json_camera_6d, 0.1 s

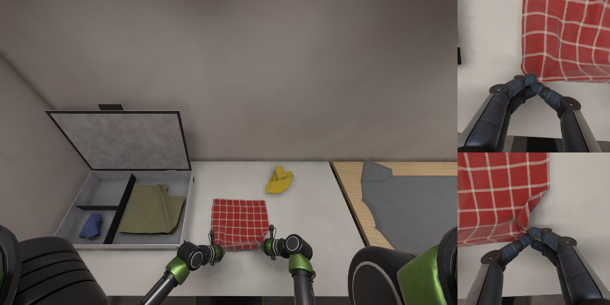R 179 445 819, 0 45 89, 100 0 0, 0, tips 0 -11 145, 12 1 146, -12 1 146. L -64 462 806, 0 45 90, 100 0 0, 0, tips 0 4 145, 12 -4 147, -12 -1 146. Base. Head 0 52. Camera 979, 0 -62 -79
{"right": {"position": [0.179, 0.445, 0.819], "rotation": [-0.001, -0.894, 0.448, 1.000, 0.000, 0.003], "gripper": 0.000, "thumb": [0.000, -0.011, 0.145], "index": [0.012, 0.001, 0.146], "middle": [-0.012, 0.001, 0.146]}, "left": {"position": [-0.064, 0.462, 0.806], "rotation": [-0.001, -0.895, 0.445, 1.000, 0.000, 0.001], "gripper": 0.000, "thumb": [0.000, 0.004, 0.145], "index": [0.012, -0.004, 0.147], "middle": [-0.012, -0.001, 0.146]}, "base": [0.000, 0.000, 0.000], "head": [0.002, 0.906]}

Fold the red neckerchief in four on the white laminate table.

{"right": {"position": [0.180, 0.445, 0.819], "rotation": [-0.001, -0.894, 0.449, 1.000, 0.001, 0.002], "gripper": 0.000, "thumb": [0.000, 0.001, 0.139], "index": [0.012, -0.007, 0.142], "middle": [-0.012, -0.007, 0.142]}, "left": {"position": [-0.063, 0.462, 0.806], "rotation": [0.000, -0.895, 0.446, 1.000, 0.000, 0.000], "gripper": 0.000, "thumb": [0.000, -0.010, 0.138], "index": [0.012, 0.009, 0.141], "middle": [-0.012, 0.008, 0.141]}, "base": [0.000, 0.000, 0.000], "head": [0.002, 0.906]}
